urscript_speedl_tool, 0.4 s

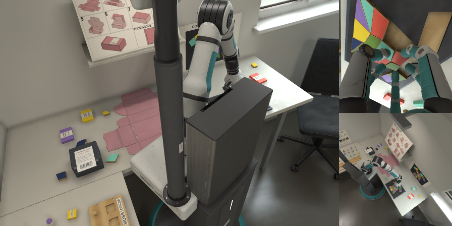R 318 841 1017, 23 97 -7, 2 7 100, 44, tips 0 -30 146, 29 -9 147, 18 24 147, -18 24 147, -28 -9 146. Base. Camera 1688, -4 68 73, 100 6 0

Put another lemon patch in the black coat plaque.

speedl(in_tool([0.120, -0.010, -0.042, -0.11, 0.07, 0.08]), a=5)
rq_move(230)
set_thumb([0.000, 0.034, 0.000])
set_index([-0.035, 0.009, 0.001])
set_middle([-0.022, -0.027, 0.001])
set_ring([0.020, -0.030, 0.001])
set_little([0.032, 0.011, 0.000])
set_base([0.000, 0.000, 0.000])
